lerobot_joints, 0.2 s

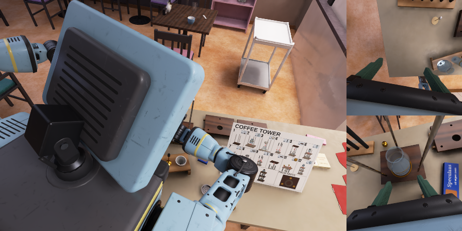R joints 80 23 -94 92 -142 60 -116, 542 -39 131, 54 18 -82, 33 -94 0, 68. L joints -9 116 17 111 111 -77 27, 376 436 359, 0 0 -100, 0 -100 0, 110. Torso joints 506. Base. Camera -72 -247 993, 62 25 -74, 42 -91 5
{"right_j1.pos": 79.6, "right_j2.pos": 22.9, "right_j3.pos": -94.3, "right_j4.pos": 92.2, "right_j5.pos": -141.5, "right_j6.pos": 60.4, "right_j7.pos": -115.8, "right_grip.pos": 62, "left_j1.pos": -8.8, "left_j2.pos": 115.8, "left_j3.pos": 16.9, "left_j4.pos": 111.1, "left_j5.pos": 111.4, "left_j6.pos": -77.4, "left_j7.pos": 27.0, "left_grip.pos": 100, "t1.pos": 505.7, "forward.pos": 0.0, "left.pos": 0.0, "turn_left.pos": 0.0}

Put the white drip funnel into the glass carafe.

{"right_j1.pos": 79.6, "right_j2.pos": 32.1, "right_j3.pos": -96.2, "right_j4.pos": 100.3, "right_j5.pos": -140.5, "right_j6.pos": 54.6, "right_j7.pos": -122.1, "right_grip.pos": 62, "left_j1.pos": -8.8, "left_j2.pos": 115.8, "left_j3.pos": 16.8, "left_j4.pos": 111.2, "left_j5.pos": 111.4, "left_j6.pos": -77.5, "left_j7.pos": 27.0, "left_grip.pos": 100, "t1.pos": 505.7, "forward.pos": 0.0, "left.pos": -0.2, "turn_left.pos": 0.0}
